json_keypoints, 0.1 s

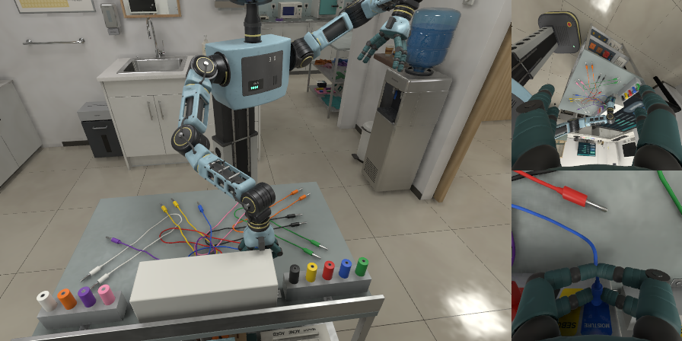R 566 -360 43, 7 -3 -100, 47 88 0, 0, tips 19 -5 106, 19 5 106, -19 11 107, -19 -11 108. L 452 228 486, -1 -41 -91, 100 -3 0, 112, tips 19 66 131, 19 -66 131, -19 -66 131, -19 66 131. Base. Camera 991 -684 734, -66 49 -57, 60 80 -1
{"right": {"points": [557.7, -356.3, 162.7, 561.3, -369.0, 43.1, 570.7, -351.3, 43.1], "thumb": [18.6, -4.6, 106.4], "index": [18.6, 5.2, 106.3], "middle": [-18.6, 11.3, 107.3], "ring": [-18.6, -11.4, 107.5]}, "left": {"points": [452.9, 277.1, 595.5, 517.3, 226.4, 485.9, 385.7, 230.3, 485.9], "thumb": [18.6, 66.1, 131.0], "index": [18.6, -66.1, 131.0], "middle": [-18.6, -66.1, 131.0], "ring": [-18.6, 66.1, 131.0]}, "base": [0.0, 0.0, 0.000]}

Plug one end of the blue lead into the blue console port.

{"right": {"points": [559.4, -357.7, 163.9, 559.4, -376.3, 44.1, 575.4, -346.1, 44.3], "thumb": [18.6, -17.6, 109.4], "index": [18.6, 18.2, 109.3], "middle": [-18.6, 18.2, 109.3], "ring": [-18.6, -18.3, 109.5]}, "left": {"points": [454.5, 276.3, 595.2, 518.6, 225.6, 485.5, 387.0, 229.8, 485.6]}, "base": [0.1, 0.0, 0.000]}
